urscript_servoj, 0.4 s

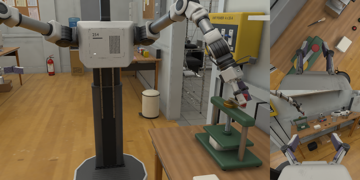R joints 125 43 79 62 -79 48, 630 -366 388, 39 92 -7, 91 -40 -9, 96. L joints 122 20 69 127 23 -122, 752 497 291, 48 33 -82, 57 -82 0, 46. Torso joints 772. Camera 1516 -62 594, -94 16 -30, 16 99 0
servoj([2.1773, 0.7458, 1.3765, 1.0823, -1.3726, 0.8462]) # right
rq_move(0) # right
servoj([2.1246, 0.3538, 1.2130, 2.2245, 0.4096, -2.1238]) # left
rq_move(134) # left
set_torso([0.772])

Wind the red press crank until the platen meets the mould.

servoj([2.1808, 0.7483, 1.3811, 1.0805, -1.3698, 0.8447]) # right
servoj([2.2653, 0.3451, 1.3539, 2.1408, 0.4440, -2.0400]) # left
rq_move(89) # left
